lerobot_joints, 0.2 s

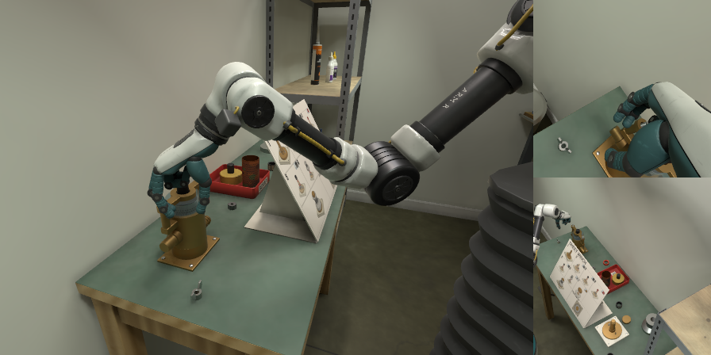R joints 31 17 94 7 -89 15, 563 -362 175, 0 0 -100, 96 -30 0, 35, tips 15 19 124, 23 69 125, 6 70 125, -10 40 66, -21 39 60. Torso joints 457. Base. Camera 607 100 434, -36 -83 -41, -92 40 1
{"j1.pos": 30.6, "j2.pos": 17.3, "j3.pos": 94.3, "j4.pos": 6.8, "j5.pos": -89.1, "j6.pos": 15.3, "grip.pos": 37, "thumb_x.pos": 14.9, "thumb_y.pos": 19.0, "thumb_z.pos": 124.2, "index_x.pos": 23.5, "index_y.pos": 69.0, "index_z.pos": 125.3, "middle_x.pos": 6.3, "middle_y.pos": 69.7, "middle_z.pos": 124.8, "ring_x.pos": -10.0, "ring_y.pos": 40.2, "ring_z.pos": 66.2, "little_x.pos": -20.9, "little_y.pos": 39.1, "little_z.pos": 59.6, "t1.pos": 456.9, "forward.pos": 0.0, "left.pos": 0.0, "turn_left.pos": 0.0}

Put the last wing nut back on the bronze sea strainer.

{"j1.pos": 25.9, "j2.pos": 12.9, "j3.pos": 90.9, "j4.pos": 2.5, "j5.pos": -81.2, "j6.pos": 15.6, "grip.pos": 30, "thumb_x.pos": 14.9, "thumb_y.pos": 24.0, "thumb_z.pos": 124.2, "index_x.pos": 23.5, "index_y.pos": 68.5, "index_z.pos": 125.4, "middle_x.pos": 6.3, "middle_y.pos": 68.6, "middle_z.pos": 125.2, "ring_x.pos": -10.1, "ring_y.pos": 40.2, "ring_z.pos": 65.8, "little_x.pos": -20.9, "little_y.pos": 39.1, "little_z.pos": 58.6, "t1.pos": 456.9, "forward.pos": 0.0, "left.pos": -0.1, "turn_left.pos": 0.0}
